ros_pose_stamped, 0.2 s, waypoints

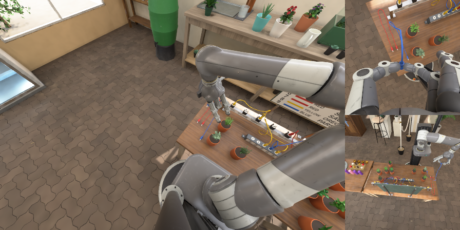R 406 233 348, 22 -22 -95, -46 -88 9, 6, tips 0 -17 158, 30 95 177, 0 12 160, -30 103 173. Base. Head 35 61. Camera -6 195 857, 40 28 -87, 57 -82 0
pose: {position: {x: 0.4063, y: 0.2330, z: 0.3483}, orientation: {x: 0.961, y: -0.228, z: 0.136, w: 0.081}}
gripper: {position: 0.0060}
thumb: {thumb_x: 0.0000, thumb_y: -0.0174, thumb_z: 0.1582}
index: {index_x: 0.0303, index_y: 0.0946, index_z: 0.1766}
middle: {middle_x: 0.0000, middle_y: 0.0118, middle_z: 0.1603}
ring: {ring_x: -0.0303, ring_y: 0.1031, ring_z: 0.1733}
base: {forward: 0.0000, left: 0.0000, turn_left: 0.000}
head: {pan: 0.612, tilt: 1.061}

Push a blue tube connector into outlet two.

pose: {position: {x: 0.4099, y: 0.2281, z: 0.3966}, orientation: {x: 0.954, y: -0.196, z: 0.209, w: 0.086}}
gripper: {position: 0.0000}
thumb: {thumb_x: 0.0000, thumb_y: -0.0016, thumb_z: 0.1481}
index: {index_x: 0.0303, index_y: 0.0951, index_z: 0.1764}
middle: {middle_x: 0.0000, middle_y: -0.0122, middle_z: 0.1442}
ring: {ring_x: -0.0303, ring_y: 0.1072, ring_z: 0.1706}
